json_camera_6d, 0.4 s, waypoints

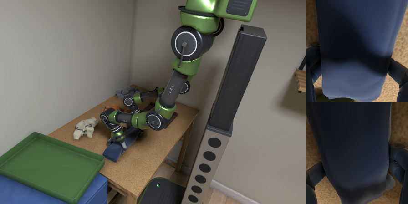R -121 204 1401, -13 84 53, -86 -36 36, 59, tips 0 -36 145, 12 39 146, -12 41 147. L -216 290 1240, -13 84 53, 86 36 -36, 53, tips 0 34 144, 12 -37 146, -12 -36 146. Base. Camera 939, 13 -84 -52
{"right": {"position": [-0.121, 0.204, 1.401], "rotation": [-0.491, 0.407, -0.770, -0.861, -0.360, 0.359], "gripper": 0.059, "thumb": [0.000, -0.036, 0.145], "index": [0.012, 0.039, 0.146], "middle": [-0.012, 0.041, 0.147]}, "left": {"position": [-0.216, 0.290, 1.240], "rotation": [0.490, -0.410, 0.769, 0.863, 0.357, -0.359], "gripper": 0.053, "thumb": [0.000, 0.034, 0.144], "index": [0.012, -0.037, 0.146], "middle": [-0.012, -0.036, 0.146]}, "base": [0.000, 0.000, 0.000]}

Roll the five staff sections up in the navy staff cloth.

{"right": {"position": [-0.124, 0.203, 1.402], "rotation": [-0.492, 0.407, -0.770, -0.861, -0.360, 0.360], "gripper": 0.039, "thumb": [0.000, -0.030, 0.144], "index": [0.012, 0.031, 0.146], "middle": [-0.012, 0.034, 0.146]}, "left": {"position": [-0.219, 0.289, 1.242], "rotation": [0.490, -0.411, 0.769, 0.863, 0.355, -0.360], "gripper": 0.038, "thumb": [0.000, 0.032, 0.144], "index": [0.012, -0.031, 0.146], "middle": [-0.012, -0.032, 0.146]}, "base": [0.000, 0.000, 0.000]}
